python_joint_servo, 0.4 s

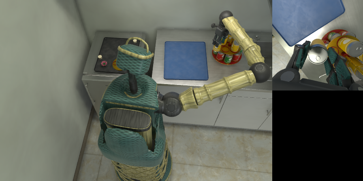R joints 140 64 45 100 -70 -89 -22, 693 -492 232, -1 1 -100, 75 -66 -1, 50. Torso joints 654. Base. Camera -691 -262 1602, 52 18 -83, 21 -98 -8
arm.servo_j([2.437, 1.124, 0.787, 1.738, -1.226, -1.548, -0.377])
arm.gripper.move(0.050)
torso.move(0.654)
base.move(0.000, 0.000, 0.000)

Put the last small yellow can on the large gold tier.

arm.servo_j([2.389, 1.096, 0.802, 1.544, -1.233, -1.573, -0.680])
arm.gripper.move(0.041)
